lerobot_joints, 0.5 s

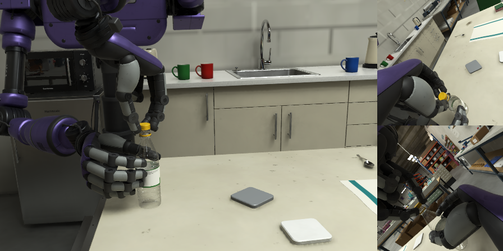R joints 21 8 -50 89 -46 -22 151, 787 168 126, 39 91 -11, 92 -39 0, 55, tips 26 38 218, 36 120 219, 7 120 219, -22 119 212, -48 118 191. L joints 109 -5 -142 54 137 -100 175, 788 173 230, 0 0 -100, 73 -69 0, 20, tips 25 -57 217, 41 -104 219, 11 -102 219, -18 -75 97, -39 -73 89. Torso joints 508. Camera 1723 238 454, -97 5 -24, 6 100 -4
{"right_j1.pos": 20.6, "right_j2.pos": 7.7, "right_j3.pos": -50.4, "right_j4.pos": 89.1, "right_j5.pos": -45.9, "right_j6.pos": -22.3, "right_j7.pos": 150.8, "right_grip.pos": 33, "right_thumb_x.pos": 26.3, "right_thumb_y.pos": 38.3, "right_thumb_z.pos": 217.7, "right_index_x.pos": 36.3, "right_index_y.pos": 119.5, "right_index_z.pos": 219.5, "right_middle_x.pos": 7.4, "right_middle_y.pos": 119.9, "right_middle_z.pos": 219.3, "right_ring_x.pos": -21.7, "right_ring_y.pos": 119.1, "right_ring_z.pos": 212.5, "right_little_x.pos": -48.4, "right_little_y.pos": 118.4, "right_little_z.pos": 191.2, "left_j1.pos": 109.4, "left_j2.pos": -4.9, "left_j3.pos": -142.2, "left_j4.pos": 53.8, "left_j5.pos": 136.9, "left_j6.pos": -100.2, "left_j7.pos": 174.9, "left_grip.pos": 12, "left_thumb_x.pos": 25.3, "left_thumb_y.pos": -56.7, "left_thumb_z.pos": 217.4, "left_index_x.pos": 41.0, "left_index_y.pos": -104.2, "left_index_z.pos": 219.1, "left_middle_x.pos": 10.8, "left_middle_y.pos": -102.1, "left_middle_z.pos": 218.5, "left_ring_x.pos": -17.6, "left_ring_y.pos": -75.5, "left_ring_z.pos": 97.4, "left_little_x.pos": -38.8, "left_little_y.pos": -73.4, "left_little_z.pos": 88.7, "t1.pos": 507.9}

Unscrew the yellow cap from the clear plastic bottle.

{"right_j1.pos": 20.6, "right_j2.pos": 7.7, "right_j3.pos": -50.4, "right_j4.pos": 89.1, "right_j5.pos": -45.7, "right_j6.pos": -22.4, "right_j7.pos": 150.7, "right_grip.pos": 44, "right_thumb_x.pos": 26.6, "right_thumb_y.pos": 26.5, "right_thumb_z.pos": 217.9, "right_index_x.pos": 36.5, "right_index_y.pos": 133.9, "right_index_z.pos": 219.6, "right_middle_x.pos": 7.4, "right_middle_y.pos": 133.1, "right_middle_z.pos": 219.4, "right_ring_x.pos": -21.7, "right_ring_y.pos": 133.1, "right_ring_z.pos": 212.5, "right_little_x.pos": -48.4, "right_little_y.pos": 137.4, "right_little_z.pos": 191.2, "left_j1.pos": 111.4, "left_j2.pos": 0.5, "left_j3.pos": -133.2, "left_j4.pos": 61.2, "left_j5.pos": 124.2, "left_j6.pos": -102.9, "left_j7.pos": 170.2, "left_grip.pos": 3, "left_thumb_x.pos": 28.4, "left_thumb_y.pos": -81.9, "left_thumb_z.pos": 209.2, "left_index_x.pos": 38.0, "left_index_y.pos": -87.3, "left_index_z.pos": 213.1, "left_middle_x.pos": 10.8, "left_middle_y.pos": -94.1, "left_middle_z.pos": 214.5, "left_ring_x.pos": -17.9, "left_ring_y.pos": -75.9, "left_ring_z.pos": 96.9, "left_little_x.pos": -37.9, "left_little_y.pos": -73.3, "left_little_z.pos": 89.0, "t1.pos": 507.4}
